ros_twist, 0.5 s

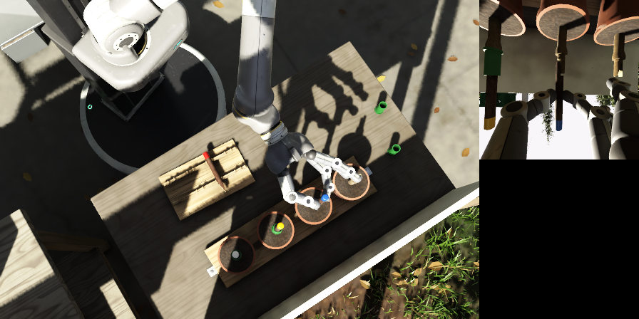R 726 -31 237, 91 -23 -35, 24 97 1, 7, tips 0 -16 175, 30 96 176, 0 14 177, -30 95 176. Base. Camera 673 -256 1443, -12 15 -98, 78 62 -1

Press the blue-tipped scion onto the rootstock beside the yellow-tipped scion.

twist: {linear: {x: 0.002, y: 0.002, z: -0.030}, angular: {x: 0.01, y: 0.00, z: 0.00}}
gripper: {position: 0.000}
thumb: {thumb_x: 0.000, thumb_y: 0.000, thumb_z: 0.000}
index: {index_x: 0.000, index_y: 0.000, index_z: 0.000}
middle: {middle_x: 0.000, middle_y: 0.000, middle_z: 0.000}
ring: {ring_x: 0.000, ring_y: 0.000, ring_z: 0.000}
cmd_vel: {linear: {x: 0.000, y: 0.000}, angular: {z: 0.000}}
